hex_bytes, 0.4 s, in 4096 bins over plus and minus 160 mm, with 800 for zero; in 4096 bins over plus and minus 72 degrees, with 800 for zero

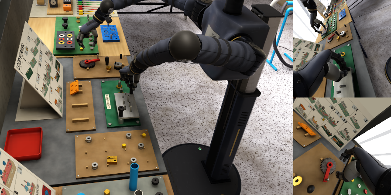R -247 778 1457, 0 100 0, -93 0 -36, 42, tips 15 18 124, 24 75 125, 6 75 125, -10 40 66, -21 39 60. L -5 809 1151, 0 100 0, 50 -1 -87, 17, tips 16 -31 124, 24 -62 125, 7 -63 125, -10 -42 56, -22 -42 51. Base. Camera 890, 5 60 80, 100 -8 0

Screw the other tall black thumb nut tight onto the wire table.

8008008008008008009198008008008008008008008008008008008008008008008017FB80C7FA7FDA48F9A80A7B67D57FB81F7F27FD8207ED800800800800800800800800800
